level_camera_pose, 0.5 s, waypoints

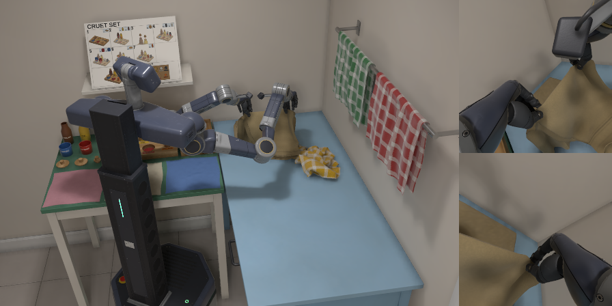R 231 1138 2006, 22 96 17, 15 -21 97, 1, tips 21 35 124, 21 52 126, 8 50 126, -13 47 122, -28 49 110. L 44 1138 1985, 28 95 11, -34 20 -92, 0, tips 16 -37 124, 21 -54 127, 1 -50 126, -13 -47 122, -28 -49 109. Base. Camera 2117, -3 57 82, 100 4 0
R558784751522596517515479597001t500500500i500500500m500500500r500500500l500500500 L511784746528595511466520408000t500500500i500500500m500500500r500500500l500500500 B500500500

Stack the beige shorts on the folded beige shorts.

R554812789524593528515468593000t499537480i497475487m496488493 L507812784532592522467533411000t504462479i498526487m504512493r500499500l501500500
